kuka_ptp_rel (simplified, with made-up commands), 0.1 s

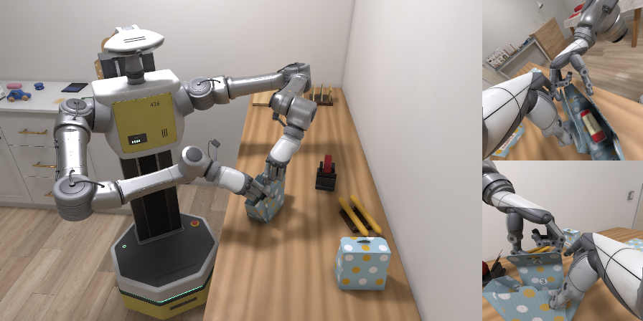R joints 77 25 -78 109 17 -51 120, 582 241 945, 1 70 -71, 94 23 25, 66, tips 10 -5 134, 16 107 136, 7 47 80, -11 43 71. L joints 67 86 -53 116 114 -58 -12, 575 296 970, -6 -6 -100, -53 85 -2, 31, tips 14 -18 123, 16 -83 124, 7 -47 80, -11 -43 71. Torso joints 593. Base. Camera 1357 -181 1643, -76 35 -55, 43 90 -1

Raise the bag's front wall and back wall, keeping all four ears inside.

R: PTP_REL {A1 1.44, A2 0.49, A3 -0.92, A4 -1.04, A5 3.92, A6 3.76, A7 -2.52}
R: GRIP(63.7)
R: SET_thumb({thumb_x 0.2, thumb_y 1.5, thumb_z 0.8})
L: GRIP(31.3)
